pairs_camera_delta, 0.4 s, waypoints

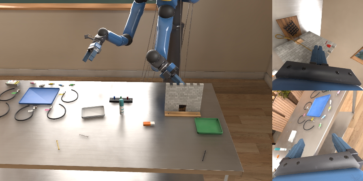R -331 -214 1838, -44 86 -27, -55 -2 83, 94. L 252 -35 1493, 72 70 -2, 56 -59 -58, 2. Base. Camera 940, -1 -84 -54

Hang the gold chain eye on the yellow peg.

R: position x=+0 y=+1 z=+0 rotation rx=+0.0 ry=+0.0 rz=+0.0 | L: position x=+0 y=+6 z=-7 grip=+1 | base forward=-1 left=+0 turn_left=+0.0
